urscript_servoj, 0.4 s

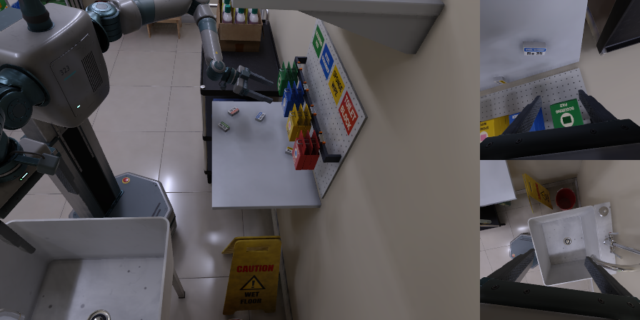R joints 2 114 21 118 -58 97 -146, 387 -462 406, 0 0 -100, 0 -100 0, 128. L joints 83 66 -115 121 -6 -67 -77, 680 439 137, 90 24 -36, -22 97 10, 94. Torso joints 766. Base. Camera 803 -638 974, -13 61 -78, 96 28 7
servoj([0.0376, 1.9905, 0.3624, 2.0640, -1.0092, 1.6928, -2.5420]) # right
rq_move(0) # right
servoj([1.4466, 1.1601, -2.0021, 2.1067, -0.1074, -1.1774, -1.3475]) # left
rq_move(68) # left
set_torso([0.766])
set_base([0.000, 0.000, 0.0000])

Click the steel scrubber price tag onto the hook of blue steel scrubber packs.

servoj([0.0357, 1.9913, 0.3627, 2.0629, -1.0092, 1.6919, -2.5427]) # right
servoj([1.7117, 1.1797, -2.1411, 2.0031, 0.7491, -0.8122, -2.0188]) # left
rq_move(107) # left
set_base([0.000, 0.000, 0.0003])
